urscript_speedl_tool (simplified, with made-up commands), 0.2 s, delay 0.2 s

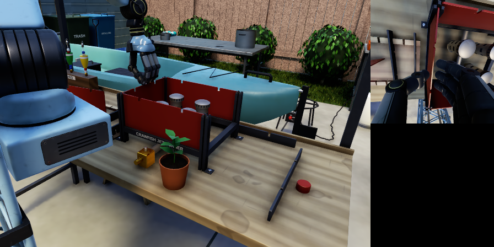R -166 309 1105, 12 99 -7, 86 -14 -48, 13, tips 0 -19 176, 30 17 178, 0 17 178, -30 17 178. Base. Camera 544, 1 42 91, 100 -3 0

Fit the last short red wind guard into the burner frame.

speedl(in_tool([-0.005, -0.198, -0.036, 0.09, 0.11, -0.94]), a=5)
rq_move(233)
set_thumb([0.000, 0.000, 0.000])
set_index([0.000, 0.000, 0.000])
set_middle([0.000, 0.000, 0.000])
set_ring([0.000, 0.000, 0.000])
set_base([0.000, 0.000, 0.00])
